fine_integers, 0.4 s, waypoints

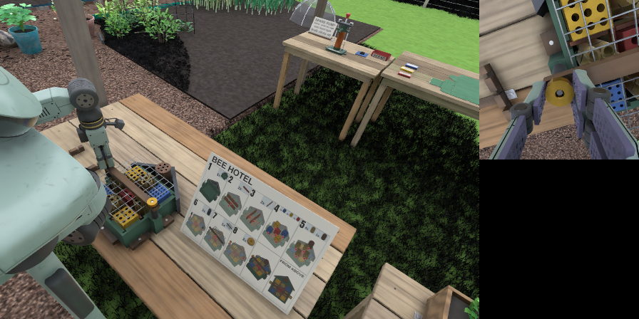R 421 188 161, 0 0 -100, -42 -91 0, 27. Base. Camera 80 -492 821, 65 34 -68, 54 -83 10
42054,18811,16100,30660,-6790,34,2743,0,0,0

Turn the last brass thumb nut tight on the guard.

42084,18892,16096,24592,-19637,36,2141,1,-2,3
